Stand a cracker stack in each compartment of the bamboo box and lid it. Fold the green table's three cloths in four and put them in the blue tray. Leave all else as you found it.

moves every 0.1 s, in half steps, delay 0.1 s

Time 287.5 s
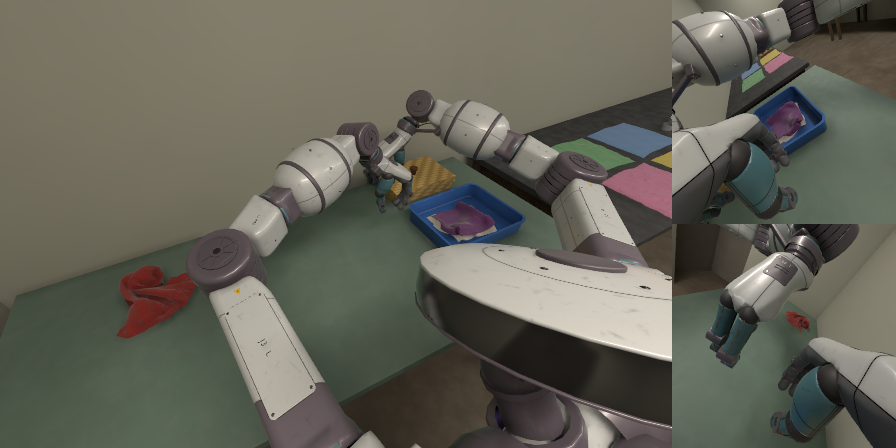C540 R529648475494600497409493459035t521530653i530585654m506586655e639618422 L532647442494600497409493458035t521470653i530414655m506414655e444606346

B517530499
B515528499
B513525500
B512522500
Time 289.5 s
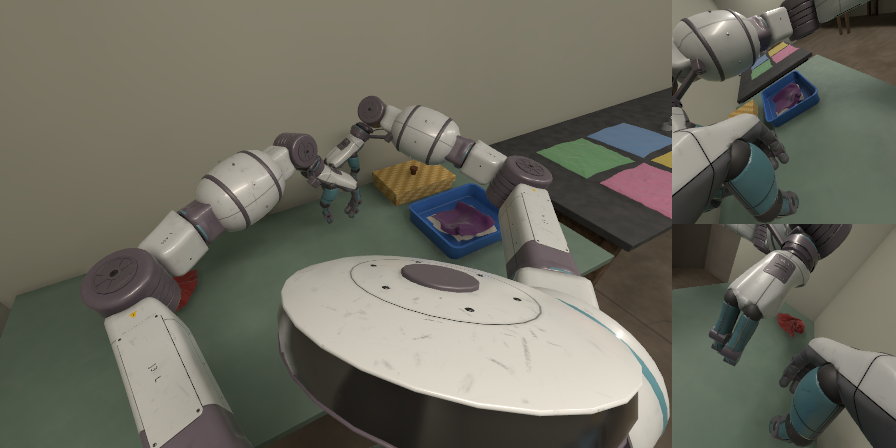C540 R493648467495600498409494459051t521523653i530594654m506594654e606618420 L493647432495600498414494450050t521477653i530407655m506407655e405606333

R425496466501502498500 L408500451501482498500e429500421
R425496466501500498500 L410498452499482497500e435498420
R422496466501500498500 L408498451499482497500e439502418
R423498467 L408498451500480500500e445502419
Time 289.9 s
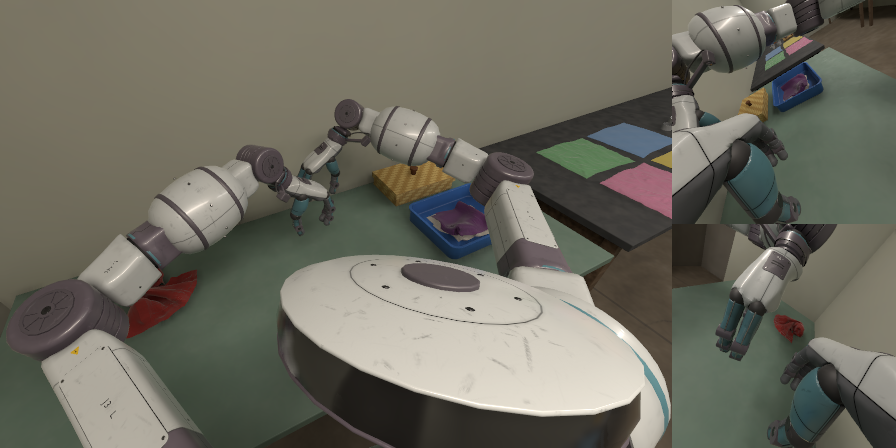C540 R477646460497600499409496459061t521517653i530599654m506599654e596617423 L474646422496600498421496439062t521483653i530401655m506401655e390606317

R425496466501502498500 L408498451500480500500e449502417
R425496466 L410496452501482498500e455500419
R423496467501500498500 L410498452501482498500e456502413
R423500467501500498500 L410498452501482498500e461504413
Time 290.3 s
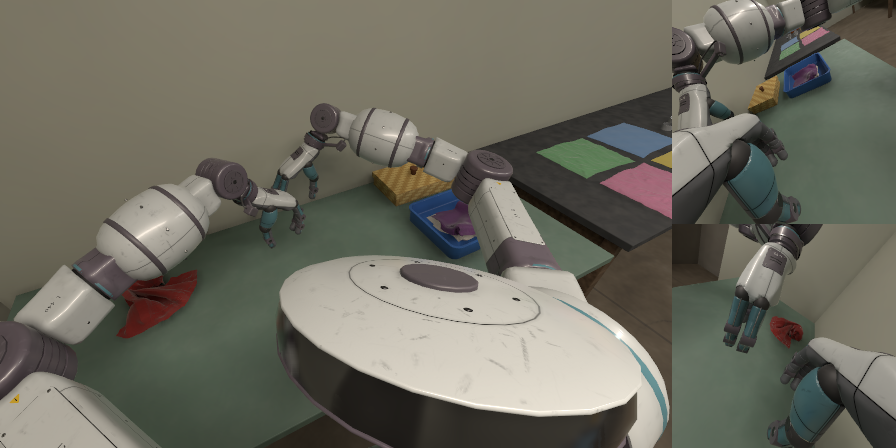C540 R460646453498600499408498460062t521517653i530599654m506599654e584615425 L455646412498600499430497428062t521483653i530401655m506401655e379607299

R422500466 L409498453501482498500e465504413
R423504467501502498500 L409498453498482499500e470504417
R423506467 L407500452498480499500e475504420
R423508467 L409502453500480500500e478506419
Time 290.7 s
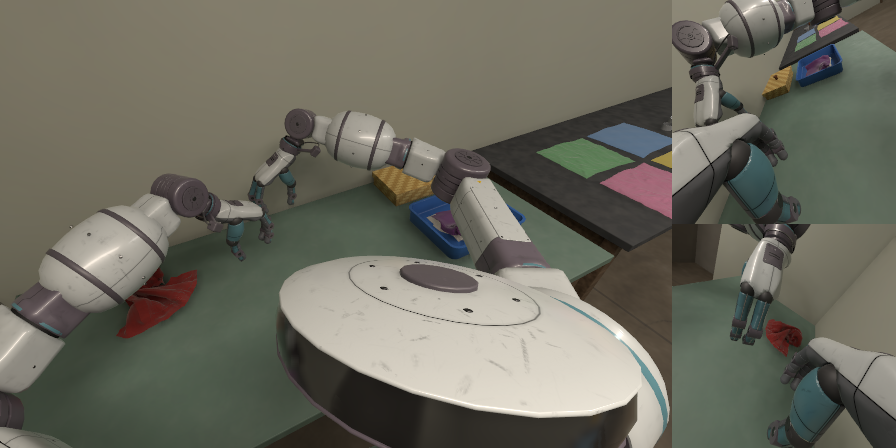C540 R444646446500600500408500461062t521517653i530599654m506599654e571614425 L435645402499600499440499420062t521483653i530401655m506401655e371607281

R425512469502502501500 L408506455500478500500e481506419
R425512469 L407508457500478500500e484508421
R425514469500502500500 L407510459500476500500e488506426
R424514470500504500500 L406512461500474500500e492504428
